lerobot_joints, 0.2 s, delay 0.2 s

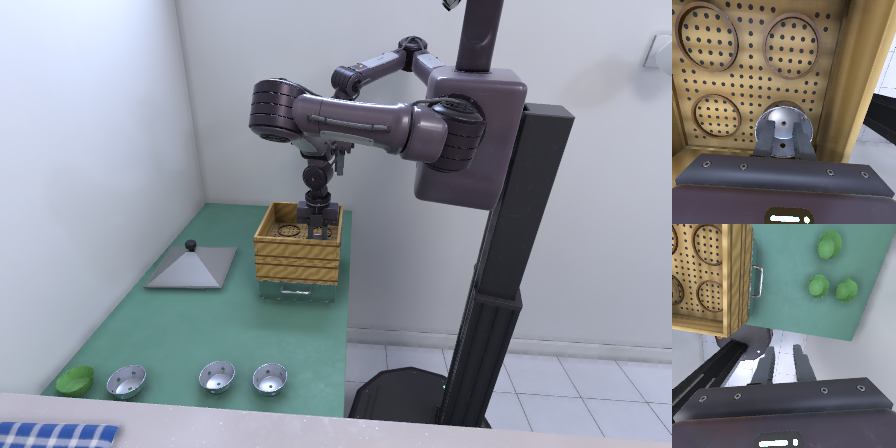R joints 121 52 -122 121 -75 12 125, 414 -226 287, 1 0 -100, 50 -87 0, 25. L joints 99 20 -119 111 -62 -1 104, 383 52 165, 0 -1 -100, -96 -26 0, 25. Torso joints 846. Base. Camera 65 900 715, 26 -84 -47, -95 -32 3
{"right_j1.pos": 120.9, "right_j2.pos": 52.4, "right_j3.pos": -122.0, "right_j4.pos": 120.8, "right_j5.pos": -74.6, "right_j6.pos": 11.9, "right_j7.pos": 125.1, "right_grip.pos": 23, "left_j1.pos": 98.7, "left_j2.pos": 19.5, "left_j3.pos": -119.0, "left_j4.pos": 110.7, "left_j5.pos": -62.2, "left_j6.pos": -1.5, "left_j7.pos": 104.0, "left_grip.pos": 22, "t1.pos": 846.4, "forward.pos": 0.0, "left.pos": 0.0, "turn_left.pos": 0.0}

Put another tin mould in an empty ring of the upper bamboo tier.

{"right_j1.pos": 121.0, "right_j2.pos": 52.4, "right_j3.pos": -122.0, "right_j4.pos": 120.8, "right_j5.pos": -74.6, "right_j6.pos": 11.9, "right_j7.pos": 125.2, "right_grip.pos": 23, "left_j1.pos": 105.2, "left_j2.pos": 24.5, "left_j3.pos": -114.5, "left_j4.pos": 116.5, "left_j5.pos": -67.9, "left_j6.pos": 4.3, "left_j7.pos": 105.2, "left_grip.pos": 22, "t1.pos": 846.4, "forward.pos": 0.1, "left.pos": 0.0, "turn_left.pos": 0.0}
